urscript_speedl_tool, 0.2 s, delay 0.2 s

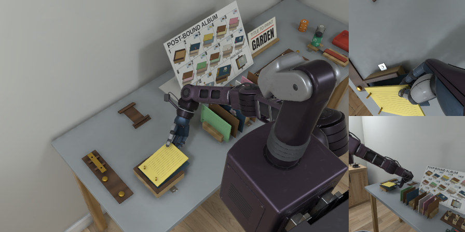R -23 1029 729, -42 16 -89, 1 98 17, 0, tips 13 33 104, 19 44 106, 5 44 104, -11 42 102, -24 41 92. Base. Camera 1895, 0 77 64, 100 0 0

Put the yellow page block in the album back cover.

speedl(in_tool([-0.001, 0.000, -0.001, -0.02, 0.00, 0.00]), a=5)
rq_move(255)
set_thumb([0.000, 0.000, 0.000])
set_index([0.000, 0.000, 0.000])
set_middle([0.000, 0.000, 0.000])
set_ring([0.000, 0.000, 0.000])
set_little([0.000, 0.000, 0.000])
set_base([0.000, 0.000, 0.00])
